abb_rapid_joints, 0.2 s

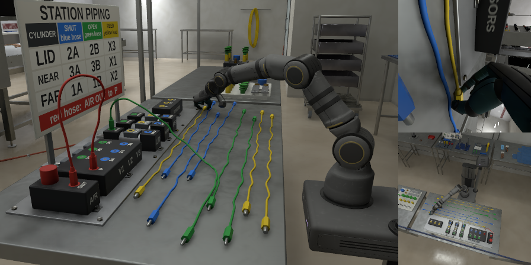R joints 17 32 -19 76 -7 21 -40, 567 -357 5, -3 -70 -71, 100 0 -4, 9, tips 13 24 104, 13 54 105, 6 36 62. Torso joints 350. Base. Camera 302 1010 357, 19 -93 -31, -98 -20 0
MoveAbsJ [16.8,32.4,-19.4,75.8,-6.5,21.4,-39.9], vmax, fine, tool0;
g_MoveTo 8.5;
Set_thumb [12.7,23.9,104.2];
Set_index [12.7,53.7,105.1];
Set_middle [5.6,36.3,62.2];
Set_torso [349.6];
Set_base [0.0,0.0,0.0];

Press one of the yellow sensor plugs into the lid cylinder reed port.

MoveAbsJ [17.0,32.7,-19.2,75.7,-6.4,21.6,-40.0], vmax, fine, tool0;
g_MoveTo 3.6;
Set_thumb [12.7,27.9,104.2];
Set_index [13.7,49.7,105.1];
Set_middle [5.6,36.2,62.2];
Set_base [0.0,-0.2,0.0];
